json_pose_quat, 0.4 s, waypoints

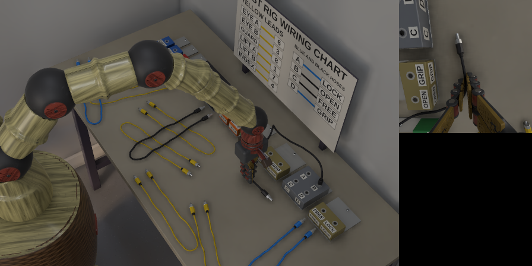R 696 108 33, 4 2 -100, -92 -40 -5, 4. Base. Camera 354 -866 1502, 11 62 -78, 99 -17 1
{"arm": {"position": [0.696, 0.108, 0.033], "rotation": [0.019, -0.836, 0.548, -0.014], "gripper": 0.004}, "base": [0.000, 0.000, 0.000]}

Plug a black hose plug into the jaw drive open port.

{"arm": {"position": [0.652, 0.100, 0.026], "rotation": [0.002, -0.836, 0.548, -0.001], "gripper": 0.000}}
